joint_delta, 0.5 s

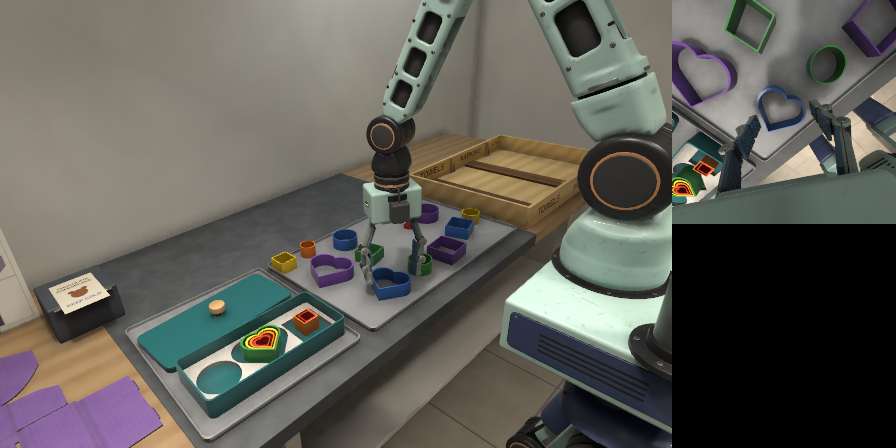R joints -4 25 6 131 -7 25 45, 382 53 51, -1 -1 -100, -51 -86 1, 87. Torso joints 401. Base. Camera -110 632 535, 67 -60 -44, -68 -73 -6

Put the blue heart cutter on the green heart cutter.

R494523494500495477504481
